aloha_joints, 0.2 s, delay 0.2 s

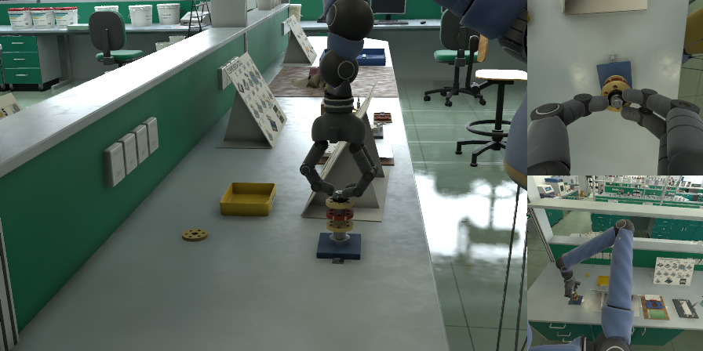R joints 123 20 -122 125 -57 15 37, 588 -27 123, -1 0 -100, -90 45 1, 19, tips 0 -21 159, 15 20 160, -15 20 160. Torso joints 683. Camera 898 1280 590, -11 -95 -30, -99 12 -3
[2.141, 0.355, -2.121, 2.185, -1.001, 0.256, 0.645, 0.12, 0.000, -0.021, 0.159, 0.015, 0.020, 0.160, -0.015, 0.020, 0.160, 0.683]

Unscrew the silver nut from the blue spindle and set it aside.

[2.108, 0.376, -2.077, 2.188, -1.045, 0.240, 1.404, 0.12, 0.000, -0.021, 0.159, 0.015, 0.020, 0.161, -0.015, 0.020, 0.160, 0.683]
